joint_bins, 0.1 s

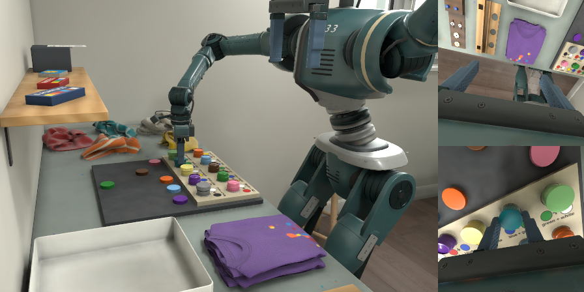R joints 82 62 -114 108 -104 63 -118, 394 -309 780, 0 -1 -100, -21 -98 1, 40. L joints -14 128 34 109 130 -91 36, 367 304 1161, 0 0 -100, 0 -100 0, 110. Torso joints 385. Base. Camera 739 903 1213, -35 -89 -30, -93 36 2

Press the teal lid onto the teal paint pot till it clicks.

128 128 128 128 128 128 128 126 128 128 128 128 128 128 128 255 128 128 128 128
